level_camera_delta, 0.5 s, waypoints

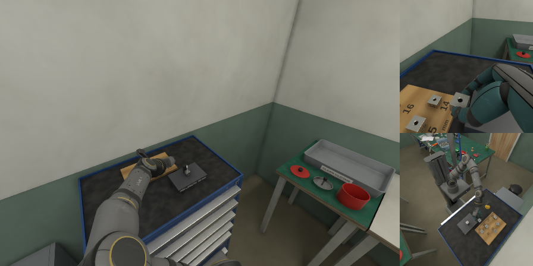R -159 507 544, -34 74 58, 86 0 50, 10, tips 12 23 104, 13 54 105, 5 37 54. Base. Camera 606, 0 53 85, 100 0 0

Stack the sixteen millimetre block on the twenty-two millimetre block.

R599481495500489499490t501515496i502485495m500501499 B500500500
